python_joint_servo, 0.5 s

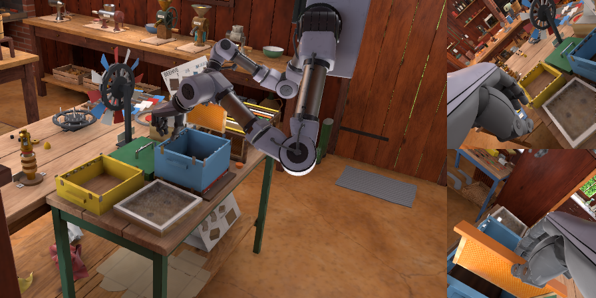R joints 8 14 112 55 -100 -56, 437 -212 329, 1 7 -100, 25 97 7, 12, tips 15 34 124, 22 60 126, 5 61 124, -12 42 56, -28 39 51. L joints -6 36 132 43 -75 -2, 431 299 407, 8 -5 -100, -87 48 -10, 23, tips 15 -28 124, 22 -66 125, 5 -66 125, -11 -40 66, -27 -38 59. Torso joints 788. Base. Camera 59 1401 962, 16 -88 -46, -97 -22 8
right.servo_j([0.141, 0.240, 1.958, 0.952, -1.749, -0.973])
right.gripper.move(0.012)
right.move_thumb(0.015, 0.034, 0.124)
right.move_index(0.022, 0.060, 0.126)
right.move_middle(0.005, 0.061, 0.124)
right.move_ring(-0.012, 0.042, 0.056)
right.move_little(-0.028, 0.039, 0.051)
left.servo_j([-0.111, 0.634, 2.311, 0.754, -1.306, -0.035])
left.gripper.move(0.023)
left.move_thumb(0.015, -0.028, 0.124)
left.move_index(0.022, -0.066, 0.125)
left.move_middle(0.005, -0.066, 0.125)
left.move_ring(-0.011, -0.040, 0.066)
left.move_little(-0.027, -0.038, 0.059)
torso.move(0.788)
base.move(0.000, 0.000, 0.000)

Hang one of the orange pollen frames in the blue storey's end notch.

right.servo_j([0.122, 0.228, 1.865, 0.932, -1.682, -1.038])
right.gripper.move(0.001)
right.move_thumb(0.020, 0.063, 0.112)
right.move_index(0.021, 0.043, 0.119)
right.move_middle(0.005, 0.047, 0.118)
right.move_ring(-0.012, 0.043, 0.056)
right.move_little(-0.028, 0.040, 0.051)
left.move_thumb(0.014, -0.028, 0.124)
left.move_ring(-0.012, -0.041, 0.065)
base.move(0.000, 0.000, 0.001)
